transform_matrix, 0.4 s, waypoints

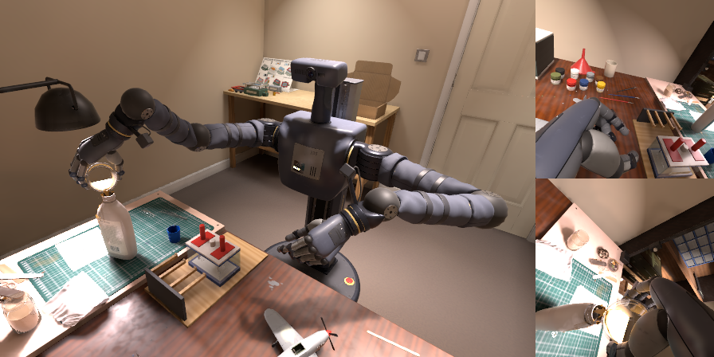R 720 -256 233, -9 -31 -95, 96 -28 0, 57, tips 15 10 124, 21 81 125, 4 82 125, -12 80 122, -28 79 109. L 554 200 164, 14 -80 -58, -99 -17 -1, 14, tips 15 -26 124, 15 -67 126, 6 -44 74, -10 -40 66, -22 -39 59. Base. Camera 995 459 593, -72 -52 -47, -60 80 4
right matrix: 0.265 0.960 -0.092 0.720 0.907 -0.280 -0.314 -0.256 -0.327 -0.001 -0.945 0.233; gripper: 0.057; thumb: 0.015 0.010 0.124; index: 0.021 0.081 0.125; middle: 0.004 0.082 0.125; ring: -0.012 0.080 0.122; little: -0.028 0.079 0.109
left matrix: 0.089 -0.986 0.140 0.554 -0.570 -0.165 -0.805 0.200 0.817 -0.008 -0.577 0.164; gripper: 0.014; thumb: 0.015 -0.026 0.124; index: 0.015 -0.067 0.126; middle: 0.006 -0.044 0.074; ring: -0.010 -0.040 0.066; little: -0.022 -0.039 0.059
base: 0.000 0.000 0.000

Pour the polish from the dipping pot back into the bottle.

right matrix: 0.199 0.976 -0.083 0.722 0.894 -0.216 -0.393 -0.254 -0.401 0.004 -0.916 0.236; gripper: 0.042; thumb: 0.015 0.015 0.124; index: 0.021 0.078 0.125; middle: 0.004 0.081 0.125; ring: -0.012 0.079 0.122; little: -0.027 0.079 0.109
left matrix: 0.089 -0.986 0.139 0.554 -0.570 -0.165 -0.805 0.200 0.817 -0.008 -0.577 0.164; thumb: 0.015 -0.025 0.125; index: 0.015 -0.067 0.125; ring: -0.010 -0.041 0.066; little: -0.021 -0.039 0.059
